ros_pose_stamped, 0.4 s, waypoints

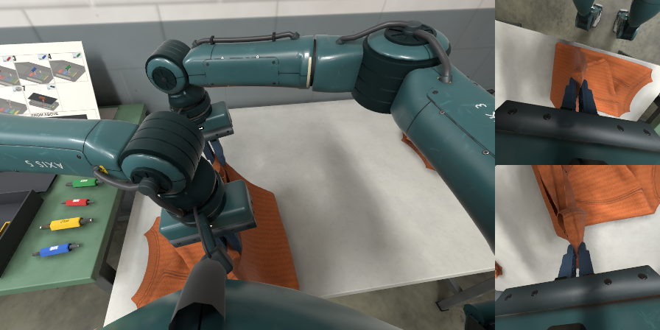R 469 -2 1024, 0 -24 -97, 0 97 -24, 6. L 275 -11 1024, -1 -24 -97, 1 97 -24, 7. Base. Head -9 46. Camera 109 -12 1373, 69 -10 -72, -15 -99 0
right_pose: {position: {x: 0.4688, y: -0.0023, z: 1.0237}, orientation: {x: -0.002, y: -0.993, z: 0.120, w: 0.001}}
right_gripper: {position: 0.0064}
left_pose: {position: {x: 0.2755, y: -0.0111, z: 1.0237}, orientation: {x: -0.005, y: -0.992, z: 0.123, w: 0.003}}
left_gripper: {position: 0.0065}
base: {forward: 0.0000, left: 0.0000, turn_left: 0.000}
head: {pan: -0.150, tilt: 0.800}

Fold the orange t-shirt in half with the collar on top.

right_pose: {position: {x: 0.4670, y: 0.0309, z: 0.9947}, orientation: {x: -0.003, y: -0.989, z: 0.145, w: 0.002}}
right_gripper: {position: 0.0057}
left_pose: {position: {x: 0.2739, y: 0.0211, z: 0.9952}, orientation: {x: -0.004, y: -0.988, z: 0.152, w: 0.003}}
left_gripper: {position: 0.0064}
base: {forward: 0.0000, left: -0.0001, turn_left: 0.000}
head: {pan: -0.148, tilt: 0.802}
